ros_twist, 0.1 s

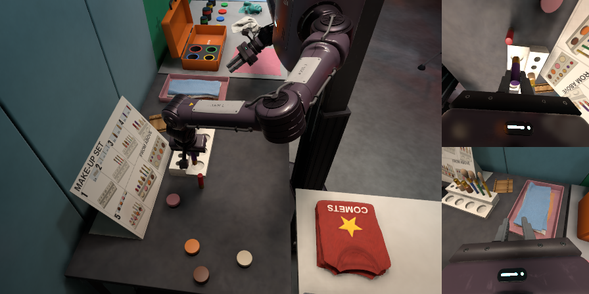R 258 -268 169, 81 14 -57, 17 -99 -1, 26. L 465 207 162, -10 -36 -93, 97 -26 -1, 19. Base. Camera 442 918 963, -7 -67 -74, -99 14 -3

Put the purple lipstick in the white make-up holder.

right_twist: {linear: {x: 0.000, y: -0.003, z: -0.001}, angular: {x: 0.00, y: 0.00, z: 0.00}}
right_gripper: {position: 0.026}
left_twist: {linear: {x: 0.105, y: -0.179, z: -0.001}, angular: {x: 0.00, y: 0.00, z: 0.00}}
left_gripper: {position: 0.016}
cmd_vel: {linear: {x: 0.000, y: 0.000}, angular: {z: 0.00}}
